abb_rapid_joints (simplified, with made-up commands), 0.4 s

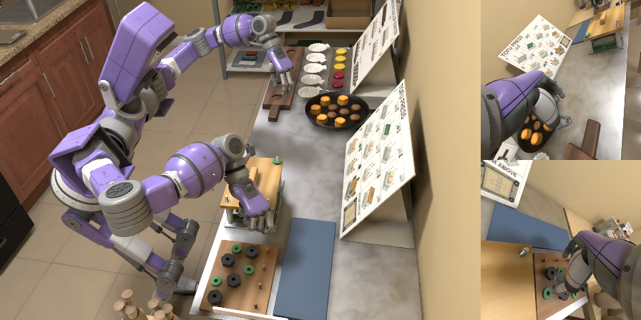R joints 145 48 -108 115 -111 100 -85, 518 -240 97, -12 -16 -98, 81 -59 0, 22, tips 16 21 106, 17 72 108, 6 44 74, -10 40 66. L joints 128 81 -76 96 111 -75 -29, 493 363 151, 1 -1 -100, -70 71 -1, 42, tips 15 -18 125, 23 -76 125, 6 -75 126, -10 -40 66. Torso joints 334. Base. Camera 728 -914 936, -24 72 -65, 97 23 -10
T_ROB_R: MoveAbsJ [145.4,47.9,-107.7,115.1,-111.3,99.7,-84.6], v10, fine, tool0;
T_ROB_R: g_MoveTo 22.0;
T_ROB_R: Set_thumb [16.4,21.0,106.5];
T_ROB_R: Set_index [16.6,72.5,107.7];
T_ROB_R: Set_middle [6.3,43.5,74.1];
T_ROB_R: Set_ring [-9.8,40.1,65.8];
T_ROB_L: MoveAbsJ [127.9,80.8,-76.5,96.1,110.9,-75.4,-28.7], v10, fine, tool0;
T_ROB_L: g_MoveTo 42.4;
T_ROB_L: Set_thumb [15.0,-18.1,124.6];
T_ROB_L: Set_index [23.5,-75.7,125.4];
T_ROB_L: Set_middle [6.1,-75.5,125.9];
T_ROB_L: Set_ring [-9.7,-40.1,66.0];
Set_torso [334.2];
Set_base [0.0,0.0,0.0];

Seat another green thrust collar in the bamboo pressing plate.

T_ROB_R: MoveAbsJ [141.7,56.2,-112.1,114.6,-118.6,96.7,-88.7], v300, fine, tool0;
T_ROB_R: g_MoveTo 22.2;
T_ROB_R: Set_thumb [16.3,21.0,106.4];
T_ROB_R: Set_index [16.7,71.9,107.6];
T_ROB_R: Set_middle [6.3,43.6,74.2];
T_ROB_R: Set_ring [-9.9,40.1,65.1];
T_ROB_L: g_MoveTo 42.7;
T_ROB_L: Set_thumb [15.0,-18.2,124.6];
T_ROB_L: Set_index [23.5,-75.4,125.4];
T_ROB_L: Set_ring [-9.7,-40.1,65.4];
Set_base [0.1,-0.2,0.0];
